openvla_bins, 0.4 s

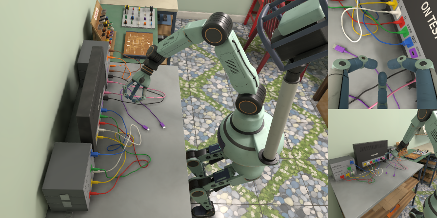R -164 -45 1418, -51 85 10, -78 -51 37, 23, tips 0 -19 133, 17 10 133, -17 10 133. Base. Camera 1123, 9 -68 -73

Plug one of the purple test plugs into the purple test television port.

135 137 126 152 83 99 41 128 128 128 128 128 128 128 128 128 128 128 128
